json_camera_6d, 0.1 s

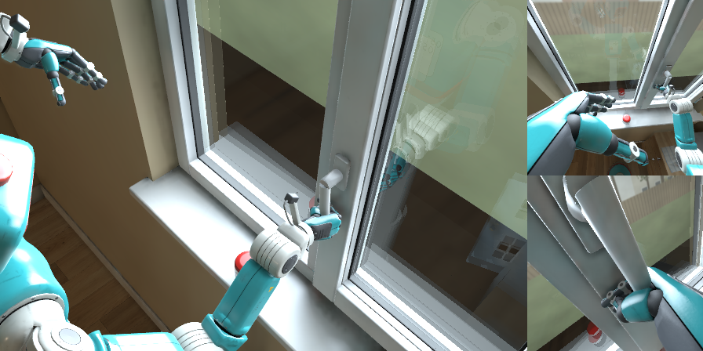R 108 45 937, 8 -54 84, 99 15 1, 0, tips 8 36 75, 12 20 77, 2 29 83, -8 29 81, -19 44 72. L -252 -118 741, 54 82 17, -46 47 -75, 63, tips 10 8 81, 14 -69 82, 3 -70 83, -8 -70 80, -19 -69 68. Camera 2308, 0 -66 -75
{"right": {"position": [0.108, 0.045, 0.937], "rotation": [0.132, -0.828, -0.546, 0.988, 0.152, 0.009], "gripper": 0.000, "thumb": [0.008, 0.036, 0.075], "index": [0.012, 0.020, 0.077], "middle": [0.002, 0.029, 0.083], "ring": [-0.008, 0.029, 0.081], "little": [-0.019, 0.044, 0.072]}, "left": {"position": [-0.252, -0.118, 0.741], "rotation": [0.700, -0.329, -0.634, -0.463, 0.467, -0.753], "gripper": 0.063, "thumb": [0.010, 0.008, 0.081], "index": [0.014, -0.069, 0.082], "middle": [0.003, -0.070, 0.083], "ring": [-0.008, -0.070, 0.080], "little": [-0.019, -0.069, 0.068]}}

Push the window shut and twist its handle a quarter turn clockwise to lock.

{"right": {"position": [0.098, 0.032, 0.947], "rotation": [0.209, -0.770, -0.602, 0.976, 0.206, 0.075], "gripper": 0.000, "thumb": [0.014, 0.051, 0.064], "index": [0.010, 0.011, 0.070], "middle": [0.005, 0.017, 0.075], "ring": [-0.008, 0.029, 0.081], "little": [-0.018, 0.041, 0.072]}, "left": {"position": [-0.253, -0.119, 0.743], "rotation": [0.699, -0.330, -0.634, -0.464, 0.465, -0.754], "gripper": 0.063, "thumb": [0.010, 0.008, 0.081], "index": [0.014, -0.069, 0.082], "middle": [0.003, -0.070, 0.083], "ring": [-0.008, -0.070, 0.080], "little": [-0.019, -0.069, 0.068]}}
